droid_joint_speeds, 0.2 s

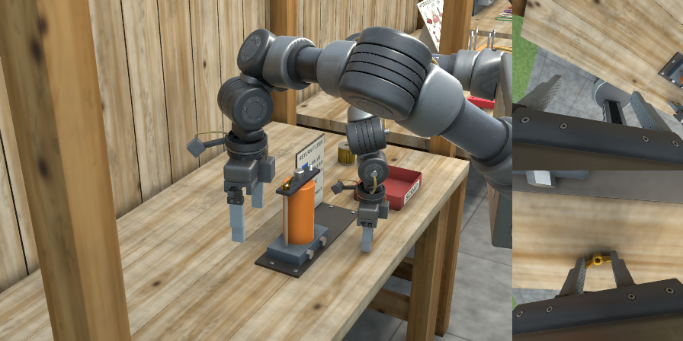R joints 94 15 -125 122 -58 -14 11, 386 -146 17, 0 0 -100, 1 -100 0, 38. L joints 134 32 -131 91 -75 36 141, 548 333 331, 0 0 -100, 0 -100 0, 110. Torso joints 751. Base. Camera 256 1306 905, 25 -87 -43, -96 -26 -2

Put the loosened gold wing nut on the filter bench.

[0.00, -0.02, 0.00, 0.00, -0.01, 0.00, 0.02, 0.51, 0.00, 0.00, 0.00, 0.00, 0.00, 0.00, 0.00, 0.00, 0.000, 0.000, 0.000, 0.00]
